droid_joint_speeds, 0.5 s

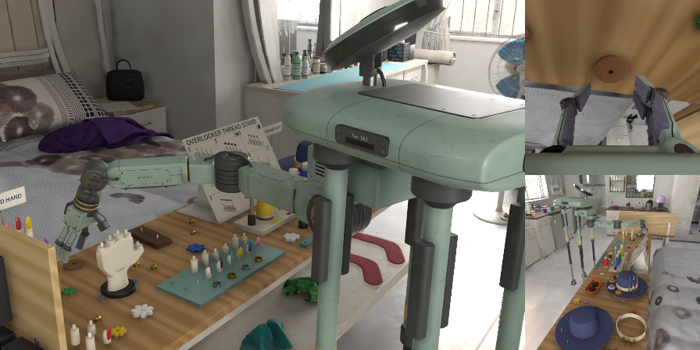R joints -2 92 -92 60 -96 68 -149, 859 410 52, 30 25 -92, -54 84 5, 70. Torso joints 615. Base. Camera -673 879 786, 76 -56 -32, -59 -80 0

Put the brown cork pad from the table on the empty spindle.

[0.00, -0.08, -0.04, -0.01, -0.05, -0.08, 0.01, 0.45, 0.000, 0.000, 0.000, 0.000]
